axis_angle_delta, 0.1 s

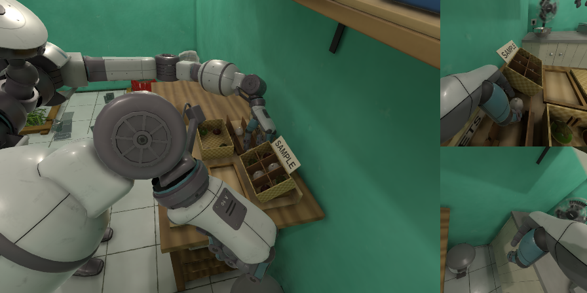R 756 -525 274, 0 0 -100, 86 -50 0, 4, tips 21 40 153, 24 76 154, 9 54 93. L 902 -22 39, -30 -37 -88, -67 73 -7, 24, tips 21 -27 153, 22 -89 155, 8 -54 93. Base. Camera 707 -678 649, 7 74 -67, 100 -5 6

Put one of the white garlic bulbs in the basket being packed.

right thumb: 0.0 0.0 0.0; index: 0.0 0.0 0.0; middle: 0.0 0.0 0.0
left position: 0.0 0.0 -0.5; rotation: 0.24 -0.96 0.11 0.1; thumb: 0.0 0.0 0.0; index: 0.0 0.0 0.0; middle: 0.0 -0.1 0.0
base: 0.0 0.0 0.0
